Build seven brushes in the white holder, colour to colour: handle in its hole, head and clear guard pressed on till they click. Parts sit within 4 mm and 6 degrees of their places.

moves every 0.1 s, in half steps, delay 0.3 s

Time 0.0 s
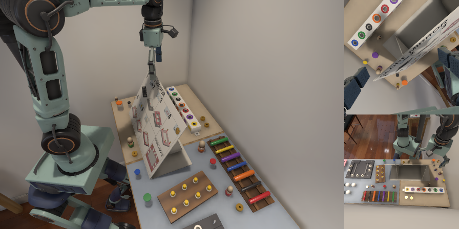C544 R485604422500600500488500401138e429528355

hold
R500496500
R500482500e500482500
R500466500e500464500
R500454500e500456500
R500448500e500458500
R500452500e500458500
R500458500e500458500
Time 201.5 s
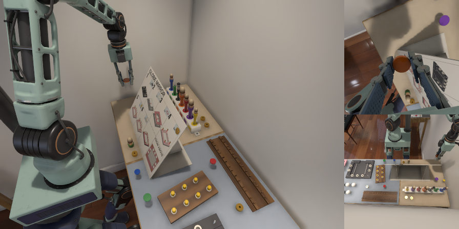C544 R448624440500600500596500526032e428515363

R553416498500506502500
R559426498500516502500
R572442499500534500500
R584460500500550500500e519514526
R593480502500558500500
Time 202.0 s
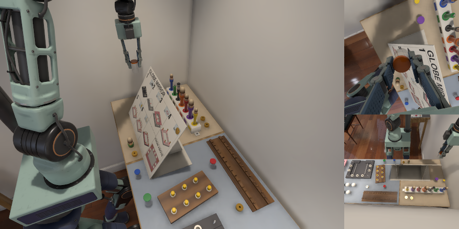C544 R462600439500600500597500523032e431513359

R595494502500558500500
R592516498500548498500
R584538498500534498500
R576560500500518498500
R570574500
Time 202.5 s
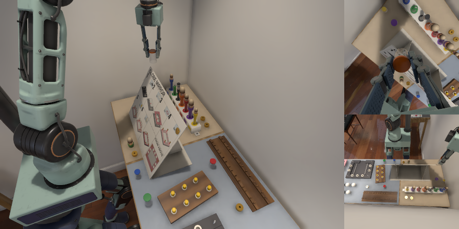C544 R486592439499600500597501476032e439519367

R567580498502500500500
R563578497
R557574497
R547566499
R531548499
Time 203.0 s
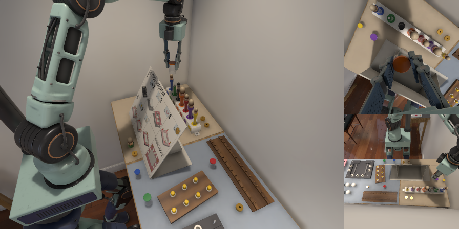C544 R508613439499600500593501465032e451528375

R515530501
R504514499
hold
hold
R500498500
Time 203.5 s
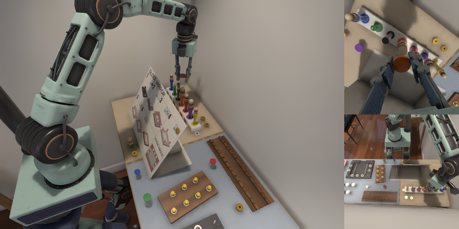C544 R516624439499600500594501465032e456533378

R500500500
R500508500
R501516498
R501530498
R500540500
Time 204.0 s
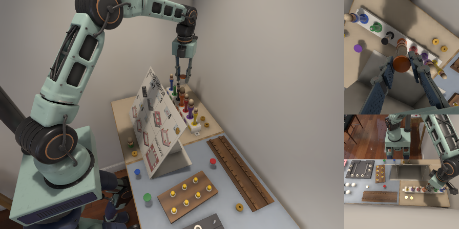C544 R516625439500600500594500465032e456533378

R500544500
R500540500
R500534500
R500528500e497508511
R500524500e496508509
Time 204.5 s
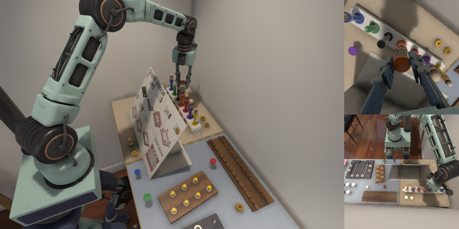C544 R516635439500600500594501465032e458536380

R500520500
R500524500
R500528500
hold
hold
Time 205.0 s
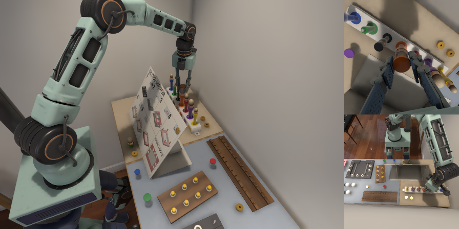C544 R516639439500600501594500465032e457537381

R500512498
R500502498498500500513
R500498498
hold
hold
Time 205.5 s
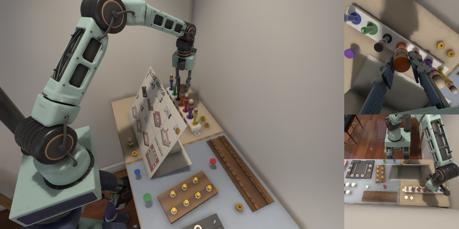C544 R516639439500600501594500465032e457537381

R500498500500500500497
R500490500
R498476500
R498454500
R499440502500498500500
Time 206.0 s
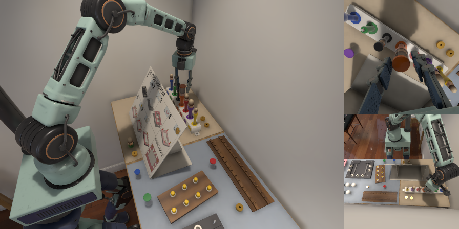C544 R516638439500600500594500465042e457537381

R497440511502486500500
R491458523504472499500
R483482539506454499500
R475504551508438500500
R473522560510430500500
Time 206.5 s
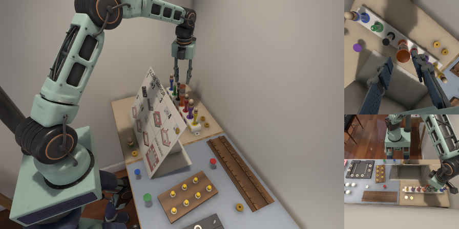C544 R515624441500600502597500475042e455533378

R470528563513426501500
R465528558511424503500
R461528551511422503500
R451528536510424506500
R442528524510424508500
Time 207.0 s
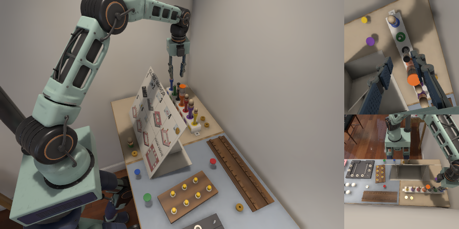C544 R506629457495599510591501540042e460538381

R435528514509424510500e509514504
R432528506507424511500
R433530504505424511500
R443534501503424512500
R458544498503424512500
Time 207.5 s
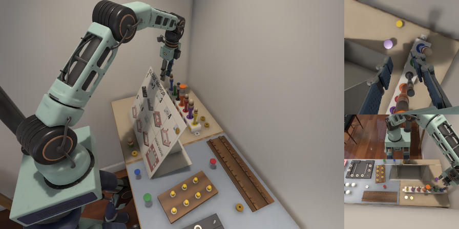C544 R490637463479597509541501591042e463543383

R474552494500426510500
R489556490498434511500
R500556490498442509500
R504542491499456506500
R502526493499472504500
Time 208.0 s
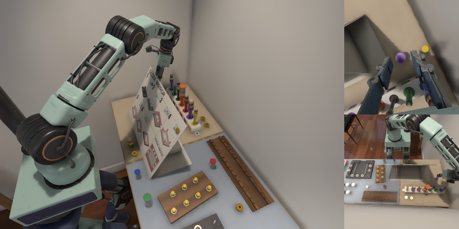C544 R480649462469595491473501596042e467559391

hold
R500504500500496500500
hold
hold
R500508500500502500500
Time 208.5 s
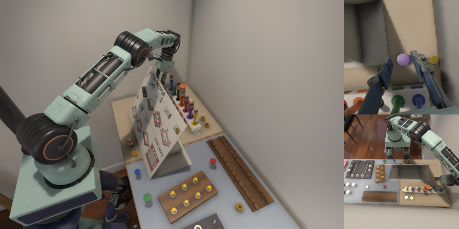C544 R481656460469593482450500587042e468568395

R500520500
R500536500
R500546500
R500544502
R500536500
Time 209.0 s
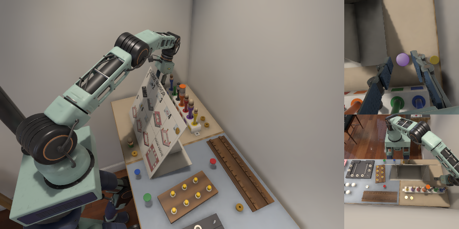C544 R481660460469593482451500587042e468570395

R500522500
R500512500
hold
hold
R500498500500500500476
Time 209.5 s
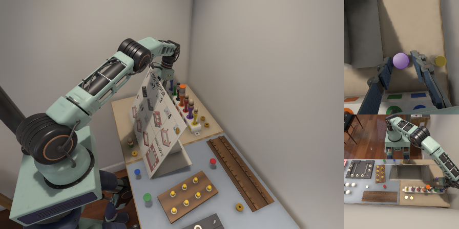C544 R481668460469593482451500587042e469575396

hold
R500500500
hold
hold
hold
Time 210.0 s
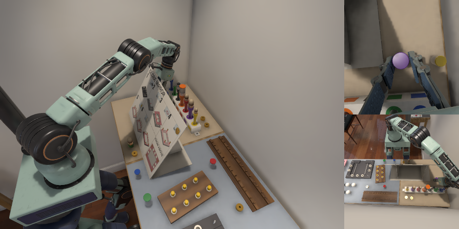C544 R481668460469593482451500587030e469575396

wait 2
R500490502
R503476503
R506452507
R510434508500504500500
R517420504500514500500
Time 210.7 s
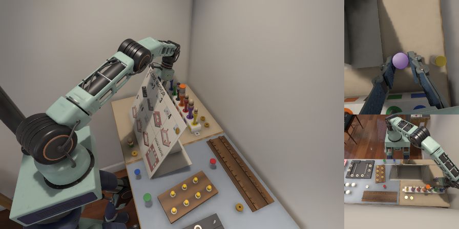C544 R481667460469593482451500587030e469574396

R526416496500528500500
R537414483500546500500
R546416470500560500500
R552420459500564502500e515414435
R552428450500562502500
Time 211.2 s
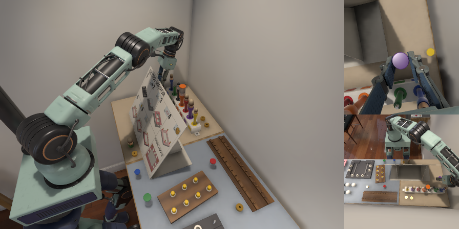C544 R486647461467594488466500594030e471563391

R553436440500552500500
R555444429498544500500
R555450423498538500500
R555454419498534500500
R554454417500532500500
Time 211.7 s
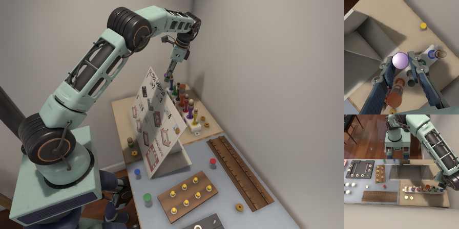C544 R500627447465594508521499598030e473541371

R553460419500530500500
R554480423498526500500
R552504432498520500500
R545534446500512500500
R535552459500506500500
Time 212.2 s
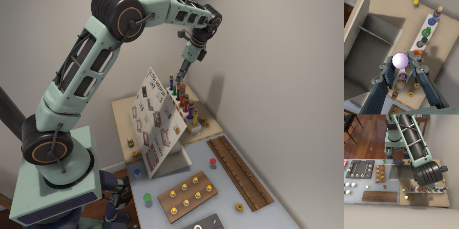C544 R516615425470593519551499586030e473530355

R523548476
R512534489
R505516495
hold
R500500500
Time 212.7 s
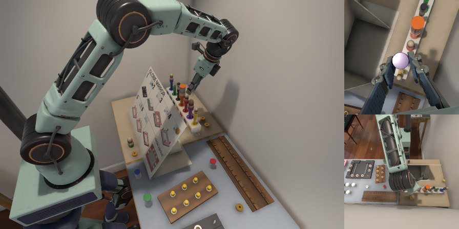C544 R525625414470593521558500582030e478532351

hold
R500502500
R500508500
R500516502
R500530502
